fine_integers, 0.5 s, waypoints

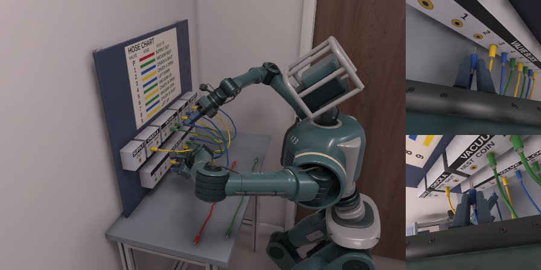R 533 -13 1094, 69 40 -60, -2 -82 -57, 13. L 567 50 913, 68 -38 -62, -1 -85 52, 13. Base. Camera 69 1068 1618, 32 -84 -44, -94 -33 -5
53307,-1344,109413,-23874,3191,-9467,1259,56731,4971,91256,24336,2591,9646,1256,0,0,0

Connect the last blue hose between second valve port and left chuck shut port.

53741,-768,109613,-23731,2904,-9421,45,56618,4084,91256,24382,2587,9603,27,2,-7,-4
